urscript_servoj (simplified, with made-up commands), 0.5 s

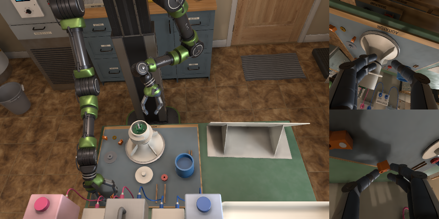R joints -4 28 53 -8 -40 -109, 741 -109 858, 31 54 -79, -68 70 22, 18, tips 0 -18 145, 12 20 147, -12 13 145. L joints -56 -27 130 -43 -110 -27, 329 84 945, 60 -15 -79, -4 97 -22, 32, tips 0 25 145, 12 -24 147, -12 -24 147. Torso joints 708. Base. Camera 1101 234 1983, -60 -6 -80, 2 100 -9
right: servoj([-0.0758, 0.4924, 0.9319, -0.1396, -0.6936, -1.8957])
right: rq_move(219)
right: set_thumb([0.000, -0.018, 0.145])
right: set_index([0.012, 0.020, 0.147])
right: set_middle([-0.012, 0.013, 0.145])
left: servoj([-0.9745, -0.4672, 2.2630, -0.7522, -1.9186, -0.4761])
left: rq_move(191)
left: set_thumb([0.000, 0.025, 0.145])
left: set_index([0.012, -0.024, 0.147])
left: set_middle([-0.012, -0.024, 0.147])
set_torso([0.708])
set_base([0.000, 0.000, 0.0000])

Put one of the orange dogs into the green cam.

right: servoj([-0.1621, 0.2151, 1.5817, -0.0667, -0.9850, -1.9906])
right: rq_move(249)
right: set_thumb([0.000, -0.014, 0.144])
right: set_index([0.012, 0.014, 0.145])
left: servoj([-0.9731, -0.4665, 2.2622, -0.7521, -1.9179, -0.4772])
set_base([0.000, 0.000, -0.0002])
